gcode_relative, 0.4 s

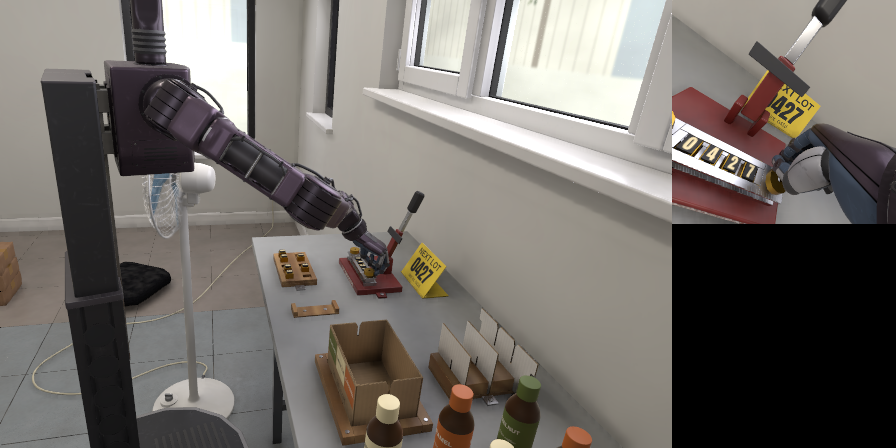R 533 -201 56, 1 -1 -100, 88 -48 1, 0, tips 25 47 95, 18 50 105, 5 51 104, -8 35 48, -18 35 44. Base. Camera -94 -1102 612, 46 81 -37, 88 -47 6

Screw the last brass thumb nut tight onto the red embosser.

G91 G1 X-1.5 Y0.8 Z3.3 A0.3 B-0.2 C13.5 S51.1
M100 (thumb) -5.0 -27.5 -0.4
M100 (index) 1.4 9.3 0.6
M100 (middle) -0.1 8.1 0.9
M100 (ring) 0.0 -1.6 5.2
M100 (little) 0.1 -1.0 2.3
